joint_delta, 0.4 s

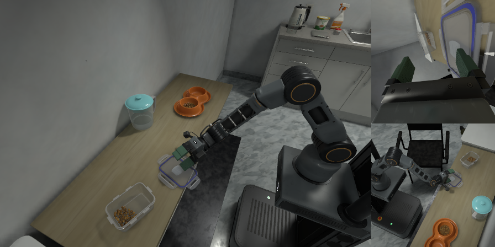R joints -14 37 109 -60 -48 121, 582 251 62, 52 79 -34, -17 -29 -94, 93. Torso joints 437. Camera 398 670 675, 28 -69 -67, -92 -39 3

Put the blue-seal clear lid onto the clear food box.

R504499506463485511501
